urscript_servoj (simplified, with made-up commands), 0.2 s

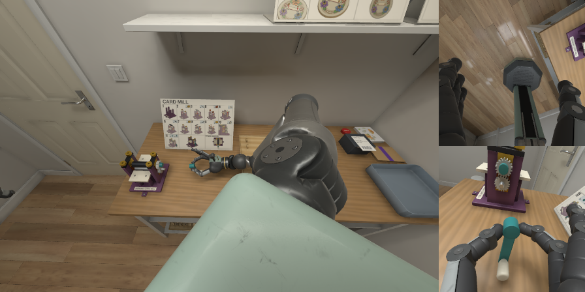R joints 46 79 -121 106 53 14 138, 452 -331 81, 82 54 -22, 58 -78 25, 18, tips 0 -19 144, 23 79 145, 0 16 146, -23 89 140. L joints 133 21 -130 83 -74 42 -126, 595 191 372, 0 0 -100, 0 -100 0, 126, tips 0 76 145, 23 -74 147, 0 -74 147, -23 -74 147. Torso joints 817. Base. Head -54 48. Camera 101 -66 702, 39 -54 -75, -81 -59 0
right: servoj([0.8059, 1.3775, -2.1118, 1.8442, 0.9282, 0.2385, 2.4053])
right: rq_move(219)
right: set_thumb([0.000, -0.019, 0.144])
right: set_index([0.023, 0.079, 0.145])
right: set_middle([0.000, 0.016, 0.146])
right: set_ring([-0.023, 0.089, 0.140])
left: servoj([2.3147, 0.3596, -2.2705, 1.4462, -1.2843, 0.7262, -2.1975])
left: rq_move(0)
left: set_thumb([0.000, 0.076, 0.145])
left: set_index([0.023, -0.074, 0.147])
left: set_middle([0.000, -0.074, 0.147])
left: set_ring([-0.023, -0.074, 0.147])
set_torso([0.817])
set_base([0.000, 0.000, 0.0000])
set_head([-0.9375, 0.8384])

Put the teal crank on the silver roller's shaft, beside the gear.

right: servoj([0.7482, 1.2030, -2.0543, 1.7533, 1.0574, 0.1925, 2.4062])
right: rq_move(249)
right: set_thumb([0.000, -0.004, 0.138])
right: set_index([0.023, 0.080, 0.145])
right: set_middle([0.000, -0.008, 0.135])
left: servoj([2.3153, 0.3603, -2.2699, 1.4476, -1.2847, 0.7262, -2.1971])
set_base([0.000, 0.000, 0.0002])
